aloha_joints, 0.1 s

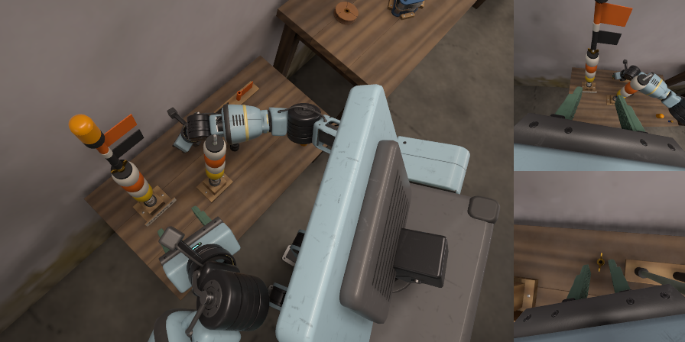R joints 91 20 -66 58 44 -64 -144, 714 -189 669, 42 1 -91, 2 -100 0, 34. L joints 128 35 -52 123 77 -100 -124, 482 100 1126, 63 -31 -71, -44 -90 0, 60. Torso joints 330. Base. Camera 390 144 1698, 3 -33 -94, -89 -44 13
[2.228, 0.611, -0.912, 2.150, 1.338, -1.739, -2.161, 0.55, 1.584, 0.341, -1.146, 1.010, 0.770, -1.112, -2.512, 0.31, 0.330, 0.000, 0.000, 0.000]

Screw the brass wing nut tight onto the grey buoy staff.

[2.227, 0.612, -0.912, 2.150, 1.338, -1.739, -2.161, 0.55, 1.578, 0.342, -1.147, 1.010, 0.766, -1.105, -2.510, 0.31, 0.330, 0.000, 0.000, 0.000]
